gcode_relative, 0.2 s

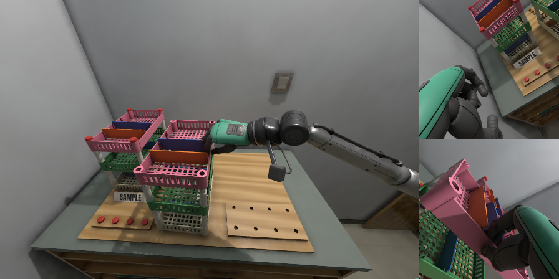R 427 -49 1179, 46 30 -84, 18 89 41, 0, tips 15 42 123, 23 52 125, 6 54 125, -10 43 56, -22 42 51. L 227 446 1242, 0 0 -100, -99 15 0, 19, tips 17 -23 107, 17 -71 107, 7 -44 74, -10 -40 66, -21 -39 60. Base. Camera 101 -9 1442, 83 -9 -56, -10 -99 0

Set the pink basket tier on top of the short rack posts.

T1 G91 G1 X0.2 Y0.2 Z-6.1 A-0.2 B0.6 C0.5 S0.0
T2 G91 G1 X0.0 Y0.0 Z0.0 A0.0 B0.0 C0.0 S18.9
